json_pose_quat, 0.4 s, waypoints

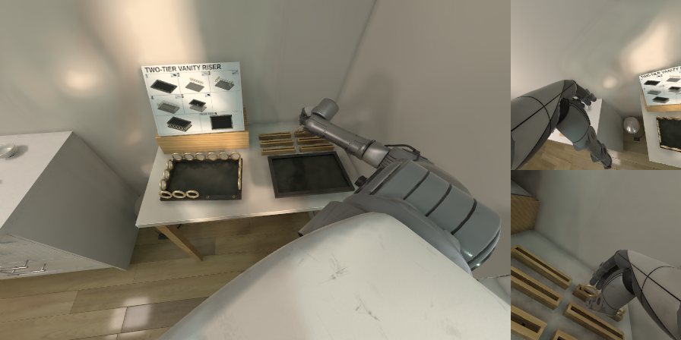R 566 -713 1000, 13 -9 -99, 83 -53 15, 24, tips 15 31 134, 25 70 135, 7 70 135, -11 71 131. L 666 131 1705, 0 0 -100, -100 0 0, 104, tips 9 10 133, 25 -112 135, 6 -113 135, -11 -113 131. Base. Head -38 52. Camera 114 -49 1622, 48 -37 -79, -61 -79 0
{"right": {"position": [0.566, -0.713, 1.000], "rotation": [0.068, 0.874, 0.480, 0.035], "gripper": 0.024, "thumb": [0.015, 0.031, 0.134], "index": [0.025, 0.070, 0.135], "middle": [0.007, 0.070, 0.135], "ring": [-0.011, 0.071, 0.131]}, "left": {"position": [0.666, 0.131, 1.705], "rotation": [0.000, 0.708, -0.707, -0.001], "gripper": 0.104, "thumb": [0.009, 0.010, 0.133], "index": [0.025, -0.112, 0.135], "middle": [0.006, -0.113, 0.135], "ring": [-0.011, -0.113, 0.131]}, "base": [0.000, 0.000, 0.000], "head": [-0.657, 0.915]}

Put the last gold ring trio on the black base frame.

{"right": {"position": [0.556, -0.824, 0.989], "rotation": [0.064, 0.874, 0.481, 0.036], "ring": [-0.011, 0.072, 0.132]}, "left": {"position": [0.667, 0.131, 1.705]}}
